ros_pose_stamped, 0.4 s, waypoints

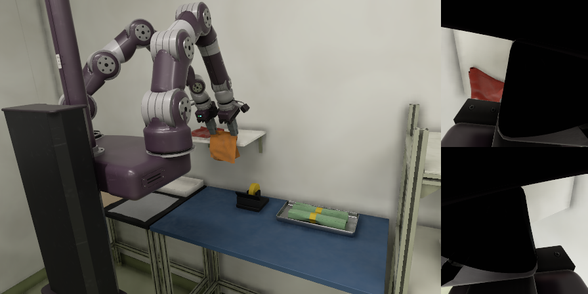R 530 -124 1209, 40 3 -92, 92 -1 40, 2. L 530 -21 1208, 39 -3 -92, -92 -1 -39, 5. Base. Camera -502 -695 1480, 82 51 -27, 51 -86 -6
right_pose: {position: {x: 0.5304, y: -0.1238, z: 1.2087}, orientation: {x: 0.692, y: 0.692, z: 0.155, w: 0.135}}
right_gripper: {position: 0.0020}
left_pose: {position: {x: 0.5303, y: -0.0214, z: 1.2079}, orientation: {x: -0.694, y: 0.692, z: -0.151, w: 0.132}}
left_gripper: {position: 0.0045}
base: {forward: 0.0000, left: 0.0000, turn_left: 0.000}

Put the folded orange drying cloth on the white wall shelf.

right_pose: {position: {x: 0.6093, y: -0.1245, z: 1.2021}, orientation: {x: 0.684, y: 0.686, z: 0.184, w: 0.166}}
right_gripper: {position: 0.0000}
left_pose: {position: {x: 0.6083, y: -0.0228, z: 1.2007}, orientation: {x: -0.686, y: 0.685, z: -0.183, w: 0.163}}
left_gripper: {position: 0.0067}
